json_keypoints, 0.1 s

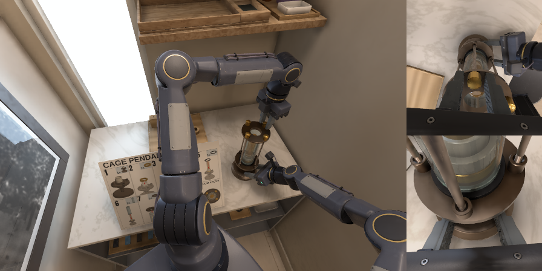R 454 288 767, -8 71 -70, 99 11 0, 50. L 494 324 1028, 0 0 -100, -17 -98 0, 26. Base. Head 54 50. Camera 18 64 1541, 38 52 -77, 81 -59 0
{"right": {"points": [463.8, 202.5, 851.5, 419.3, 283.6, 767.5, 489.0, 291.6, 767.5]}, "left": {"points": [494.4, 323.7, 1147.7, 490.3, 301.3, 1027.7, 498.3, 346.7, 1027.8]}, "base": [0.0, 0.0, 0.000], "head": [0.940, 0.872]}

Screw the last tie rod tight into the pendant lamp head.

{"right": {"points": [462.3, 202.8, 844.7, 417.7, 282.8, 759.6, 487.3, 290.9, 759.6]}, "left": {"points": [494.6, 323.7, 1147.4, 489.8, 298.3, 1027.4, 498.8, 349.7, 1027.5]}, "head": [0.937, 0.872]}
